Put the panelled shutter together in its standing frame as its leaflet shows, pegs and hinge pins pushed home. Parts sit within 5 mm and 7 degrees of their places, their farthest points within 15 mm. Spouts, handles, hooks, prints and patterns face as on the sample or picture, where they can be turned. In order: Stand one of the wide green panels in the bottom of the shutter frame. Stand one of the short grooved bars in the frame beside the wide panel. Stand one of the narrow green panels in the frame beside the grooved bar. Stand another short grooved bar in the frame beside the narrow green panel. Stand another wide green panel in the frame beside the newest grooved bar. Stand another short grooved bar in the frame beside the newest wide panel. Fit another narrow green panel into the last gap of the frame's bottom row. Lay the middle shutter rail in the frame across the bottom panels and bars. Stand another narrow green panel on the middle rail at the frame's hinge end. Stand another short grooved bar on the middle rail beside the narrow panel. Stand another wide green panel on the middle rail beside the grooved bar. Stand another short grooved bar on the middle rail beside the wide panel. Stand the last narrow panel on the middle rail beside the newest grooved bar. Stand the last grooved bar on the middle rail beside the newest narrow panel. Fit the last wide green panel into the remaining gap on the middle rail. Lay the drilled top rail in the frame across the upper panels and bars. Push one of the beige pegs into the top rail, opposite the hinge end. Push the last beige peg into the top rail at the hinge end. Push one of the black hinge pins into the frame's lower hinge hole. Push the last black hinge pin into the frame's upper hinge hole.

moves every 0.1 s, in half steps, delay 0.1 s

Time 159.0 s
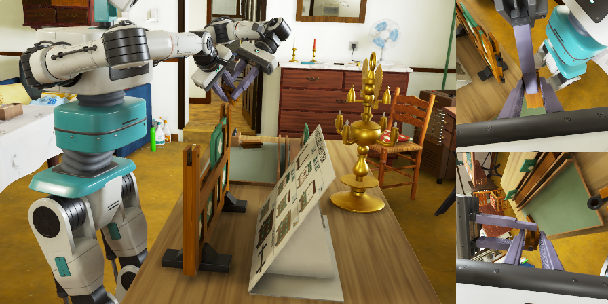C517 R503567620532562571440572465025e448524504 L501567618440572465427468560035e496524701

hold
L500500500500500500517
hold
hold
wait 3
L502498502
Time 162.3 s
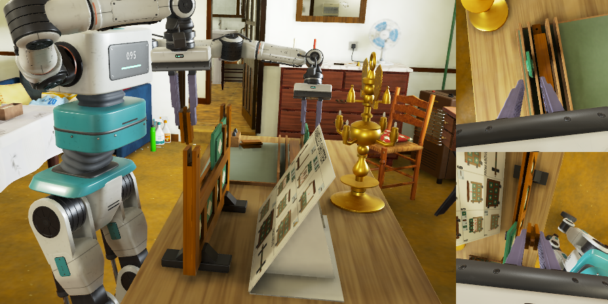C517 R478570524505600505401504509024e409512481 L575607656495593464401500513036e504537691

R558546488491510507500
R547532494
R533520498
R516510500500500500500
hold
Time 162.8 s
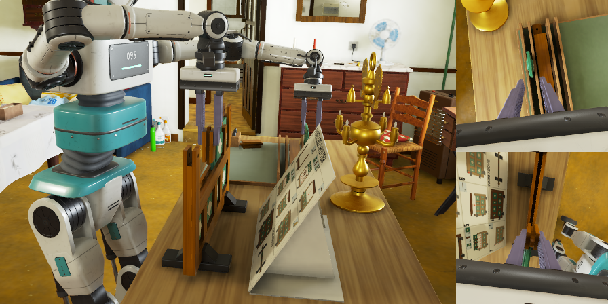C517 R491580522500600500401500515024e423512487 L575607656495593464401500513036e504537691

hold
R500500500
L500502500
R501506504 L499516494
R503510508500498498500 L498532488498498498500
R504508515 L496544481
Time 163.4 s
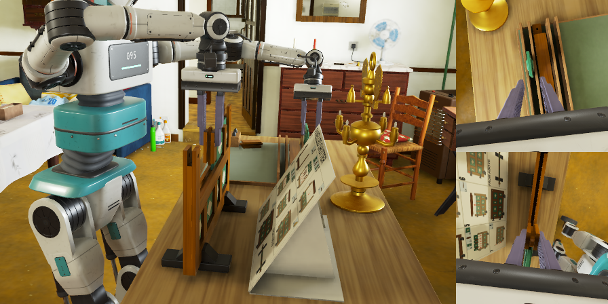C517 R491580522500600500401500516024e424512488 L574608655495593464401500513036e504538691

R504506517 L496548481
R502510514 L498540482
R501516508 L500528488
R500518502 L501514496
R500518502 L500504500
